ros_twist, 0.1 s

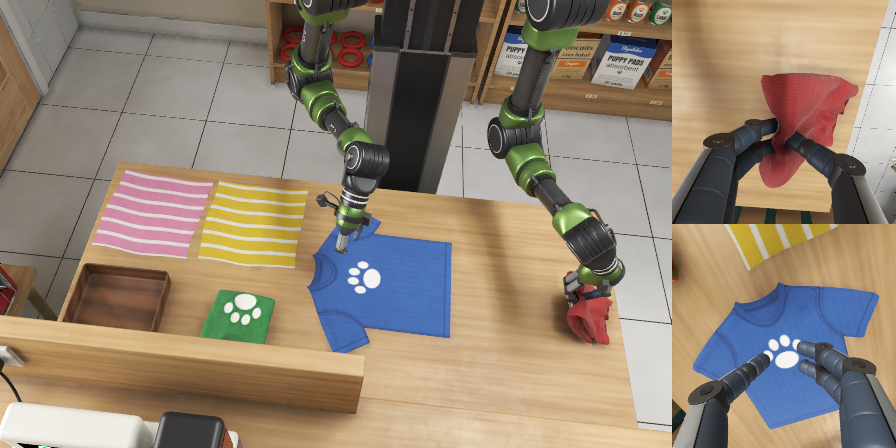R 336 -151 132, -1 0 -100, -94 34 1, 29, tips 0 -24 146, 12 22 147, -12 22 147. L 422 393 104, 0 -3 -100, 7 100 -3, 3, tips 0 9 143, 12 -12 145, -12 -10 145. Base. Camera 1111 -173 1356, -56 -1 -83, -7 100 4

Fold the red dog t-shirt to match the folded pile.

right_twist: {linear: {x: 0.000, y: 0.000, z: 0.000}, angular: {x: 0.00, y: 0.00, z: 0.00}}
right_gripper: {position: 0.029}
right_thumb: {thumb_x: 0.000, thumb_y: 0.000, thumb_z: 0.000}
right_index: {index_x: 0.000, index_y: 0.000, index_z: 0.000}
right_middle: {middle_x: 0.000, middle_y: 0.000, middle_z: 0.000}
left_twist: {linear: {x: 0.002, y: 0.037, z: 0.055}, angular: {x: -0.16, y: -0.05, z: 0.00}}
left_gripper: {position: 0.000}
left_thumb: {thumb_x: 0.000, thumb_y: 0.000, thumb_z: 0.000}
left_index: {index_x: 0.000, index_y: 0.000, index_z: 0.000}
left_middle: {middle_x: 0.000, middle_y: 0.000, middle_z: 0.000}
cmd_vel: {linear: {x: 0.000, y: 0.000}, angular: {z: 0.00}}
